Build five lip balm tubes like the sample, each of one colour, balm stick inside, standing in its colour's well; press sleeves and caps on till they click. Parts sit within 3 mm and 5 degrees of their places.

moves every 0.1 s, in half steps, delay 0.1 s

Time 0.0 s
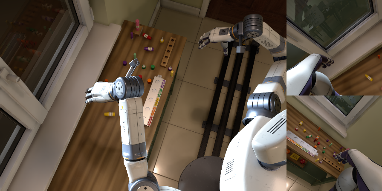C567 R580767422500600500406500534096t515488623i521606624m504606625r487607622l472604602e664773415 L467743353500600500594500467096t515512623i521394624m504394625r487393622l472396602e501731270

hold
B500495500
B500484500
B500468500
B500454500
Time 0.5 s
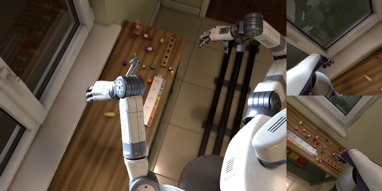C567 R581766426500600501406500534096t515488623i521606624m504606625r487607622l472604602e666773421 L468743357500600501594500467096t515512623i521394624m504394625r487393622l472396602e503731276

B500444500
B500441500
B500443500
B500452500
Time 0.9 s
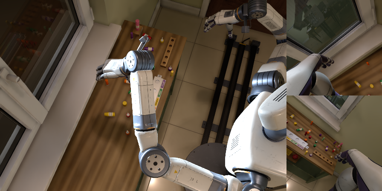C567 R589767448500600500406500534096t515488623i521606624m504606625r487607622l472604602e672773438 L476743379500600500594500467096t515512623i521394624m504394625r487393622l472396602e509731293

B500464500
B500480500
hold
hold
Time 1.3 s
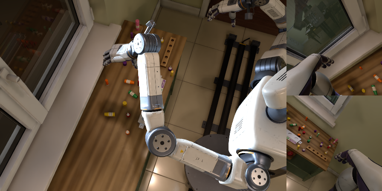C567 R594767461500600500406500534096t515488623i521606624m504606625r487607622l472604602e678773453 L481743392499600499594500467096t515512623i521394624m504394625r487393622l472396602e515731308

hold
hold
hold
hold
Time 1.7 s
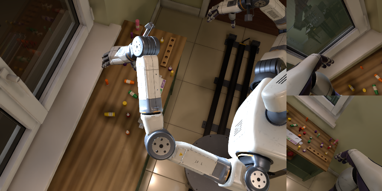C567 R593766459500600500406500534096t515488623i521606624m504606625r487607622l472604602e678773452 L480743390500600500594500467096t515512623i521394624m504394625r487393622l472396602e514731308

hold
hold
hold
hold
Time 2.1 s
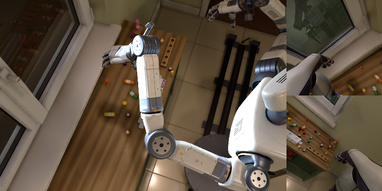C567 R593766459500600500406500534096t515488623i521606624m504606625r487607622l472604602e678773453 L480743391500600500594500467096t515512623i521394624m504394625r487393622l472396602e515731308

hold
Rm500499500
Ri498500500m500488501r500494501l500499500
Ri496500500m500457488r500467498l502482507
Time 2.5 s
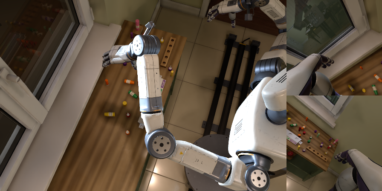C567 R593767459500600500406500534096t515488623i521606624m504606625r487607622l472604602e678773453 L480743391500600500594500467096t515512623i521394624m504394625r487393622l472396602e515731308

Ri495500500m502442464r502438474l505451500
Rm502456455r502445453l507438474
Ri498500500m502481466r503470452l505457455
Rm501495485l503484459
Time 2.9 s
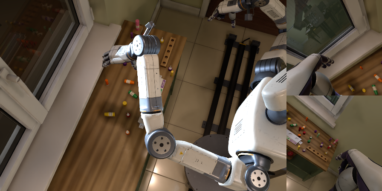C567 R593767459500600500406500534072t515488623i516604624m506545582r490541579l478539581e678773453 L480743391500600500594500467096t515512623i521394624m504394625r487393622l472396602e515731308

Rm500498493l500499480
Rm500500495
Rr500500498l501500498
Rl501501499
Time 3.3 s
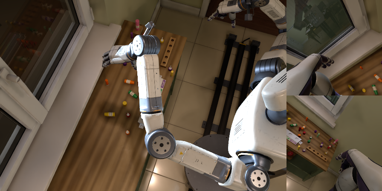C567 R593767459500600500406500534072t515488623i515605624m506544575r490540570l478538561e678773453 L480743391500600500594500467096t515512623i521394624m504394625r487393622l472396602e515731308

R496502501498498500500r500500498
R492506501496496501500r500500498
R490508503494494501500e490510503
R488510504492492501500e488514504
R484510504492492501500e485516506
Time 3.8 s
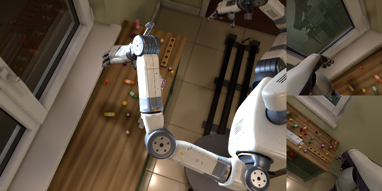C567 R592767459500600498405501531072t515488623i515605624m506544574r490540567l479539560e677773453 L480743391500600500594500467096t515512623i521394624m504394625r487393622l472396602e515731308

R480514505490490501500e485514506
R476516505490488503500r500501499e483516506
R472518506488486504500e477518509
R470518504486484504500e473518510
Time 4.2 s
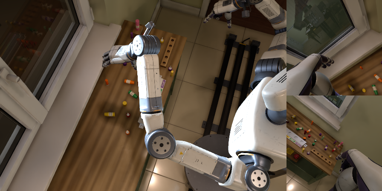C567 R588770460499600491403501524072t515488623i515605624m506544574r490540567l479539560e673777454 L480743391500600500594500467096t515512623i521394624m504394625r487393622l472396602e515731308

R466520504486482504500e471518510
R462522503486482504500e469516510
R458524503486480504500e465516513
R456524502484480504500e463516513
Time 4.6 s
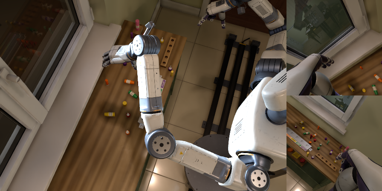C567 R582774460498598482401501513072t515488623i515605624m506544574r490540566l479539560e668779456 L480743391500600500594500467096t515512623i521394624m504394625r487393622l472396602e515730308

R452526502485478506500e461514513
R450526500487478506500e459516511
R447526499489478506500e455510514
R445526497488478504500e453508514
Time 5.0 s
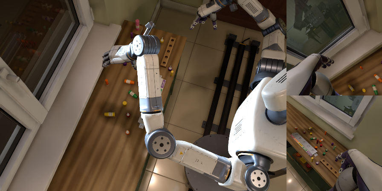C567 R573779460499596473400499499072t515488623i515605624m506544574r490540566l479539560e661782459 L480743391500600500594500467096t515512623i521394624m504394625r487393622l472396602e515731308

R443528497488478504500e453504514
R443528497489478506500e451500514
R443528497491480505500e453500512
R443528497493480505500e451494514
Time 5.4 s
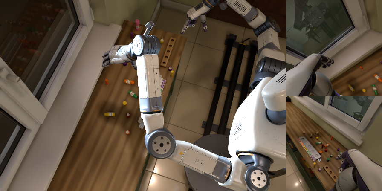C567 R563784459501594465401496484072t515488623i515605624m506544574r490540566l479539560e652782462 L480743391500600500594500467096t515512623i521394624m504394625r487393622l472396602e515730308

R443526499494482503500e451492514
R446528501496482502500e453488514
R448526503498484502500e455486512
R452526506498486502500e459482511
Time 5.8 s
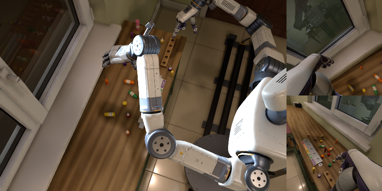C567 R551790459505592461405493470072t515488623i515605624m506544574r490540566l479539560e640780465 L480743391500600500594500467096t515512623i521394624m504394625r487393622l472396602e515731308

R455526510500488502500e461478511
R459526513502488502500e465476511
R464522517504490501500e467472510
R466522521504492501500e471470510
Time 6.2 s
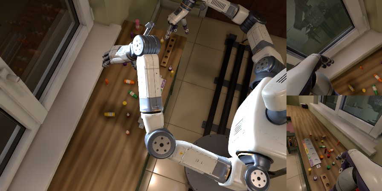C567 R543794461507592462408492463072t515488623i515605624m506544574r490540566l479539560e634777466 L480743391500600500594500467096t515512623i521394624m504394625r487393622l472396602e515731308

R471520524506494501500e473468510
R475518527508494501500e473472508
R480514531508496501500e479470507
R484514532508498501500e481470507
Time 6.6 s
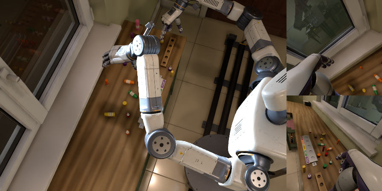C567 R537798465509593466410493458072t515488623i515605624m506544574r490540566l479539560e628771468 L480743391500600500594500467096t515512623i521394624m504394625r487393622l472396602e515731308

R489512536508500501500e485472506
R491510538510500501500e487470506
R495508537510500499500e488474504
R497504537510500499500e488474504
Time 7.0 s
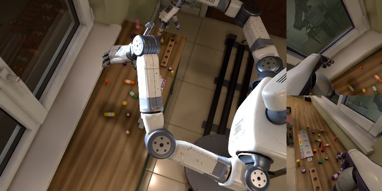C567 R535800472509595471410495456072t515488623i515605624m506544574r490540566l479539560e625765469 L480743391500600500594500467096t515512623i521394624m504394625r487393622l472396602e515731308

R498504534508500501500e492476503
R500502534508502501500e496478502
R502502530508502501500e496484502
R502500528508502499500e498484500
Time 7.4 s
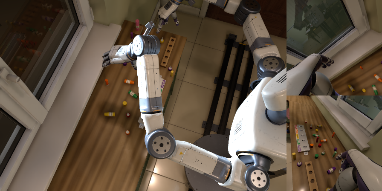C567 R534801479509597476410498456072t515488623i515605624m506544574r490540566l479539560e623761470 L480743391500600500594500467096t515512623i521394624m504394625r487393622l472396602e515731308

R503500524506500499500e496488501
R502498518504500499500e498488500
R502500512e498490500
R501500508502502500500
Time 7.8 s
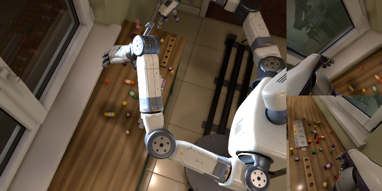C567 R535801484509598480410500457072t515488623i515605624m506544574r490540566l479539560e622758470 L480743391500600500594500467096t515512623i521394624m504394625r487393622l472396602e515731308

hold
hold
hold
R496520501t500509502i500491502 L498500466
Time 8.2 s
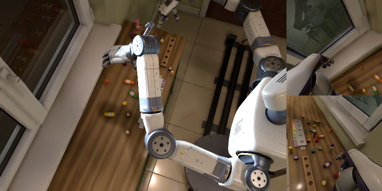C567 R535801485509598481409500458072t515488623i515605624m506544574r490540566l479539560e622757470 L480743391500600500594500467096t515512623i521394624m504394625r487393622l472396602e515731308

R492542503t500512501i500489501 L495500428e478500424
R486568504t500512501i500487501 L492500388e471500389
R482580504t500511500i500489500 L491500370e476506376
R480592505502498502500t500511500i500488500 L491500356e482518365
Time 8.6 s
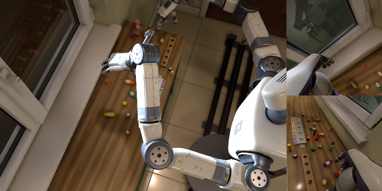C567 R534808486509598481409500458055t515499625i516594625m506544574r490540566l479539560e621760470 L479743380499600500594501467096t515512623i521394624m504394625r487393622l472396602e511731296

R483594506t500511500i500488500 L490500346e492524360
R487576506t500511500i500488500 L491500340e504526356
R490556503t500510500i500490500 L490500332e515528355
R496528501t500509500i500495500 L491500334e528526359
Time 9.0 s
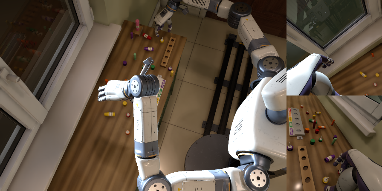C567 R530826487509598481410500457032t515514625i516577626m506544574r490540566l479539560e614767467 L477743347499600500594501467096t515512623i521394624m504394625r487393622l472396602e510736263

Rt500502499i500495499 L491500336
Rt501518496i502479495m500500498r500500498l500500498 L492498348
Rt500504499i500495499m500499500r500500499l500500499 L492500362
Rt501519496i501484496m500500498r500500498l500500498 L493500382
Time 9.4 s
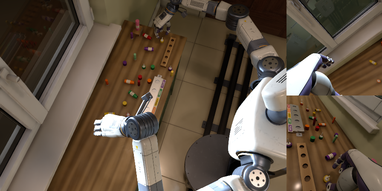C567 R530829487509598482410500457019t515522624i516568624m506544574r490540566l479539560e613768467 L476743320499600501594501467096t515512623i521394624m504394625r487393622l472396602e516740243

Rt499493502i498512503m500500501r500500501l500500501 L493500402
L496500440
hold
Ri500504500
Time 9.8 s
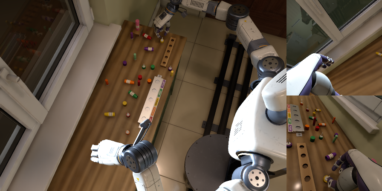C567 R530829487508598482410500457018t515524624i515570626m506544574r490540566l478539559e613768467 L475743300500600500594500467096t515512623i521394624m504394625r487393622l472396602e524743229

hold
hold
R500516500
R500534500498500498500
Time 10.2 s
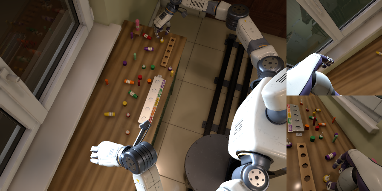C567 R530829487509598482410500457021t515521625i515572625m506544574r490540566l478539560e613768467 L475743300500600500594500467096t515512623i521394624m504394625r487393622l472396602e524743230

R500550500
R498552500
R500542502
R500530500t501507500i500495500
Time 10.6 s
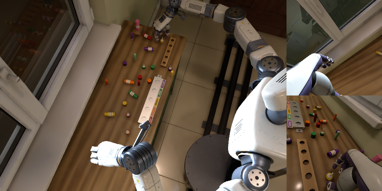C567 R530837487509598481410500457022t515521625i515572625m506544574r490540566l478539560e610771466 L475743300500600500594500467096t515512623i521394624m504394625r487393622l472396602e524743230

R500518500
R500510498t500506500
R500506500t500505500i500495500
Rt500504500i500495500
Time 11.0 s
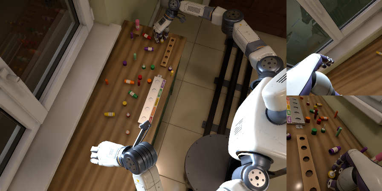C567 R530841487509598481410500457013t515528625i516568625m506544574r490540566l478539560e609773465 L475743300500600500594500467096t515512623i521394624m504394625r487393622l472396602e524743230

Rt500504500i500495500
Rt500505500i500495500
Rt500504499i500496499
R499492494t501509497i501491497m500500498r500500498l501500498
R495480480500502500500t501514495i502486495m500500497r500500497
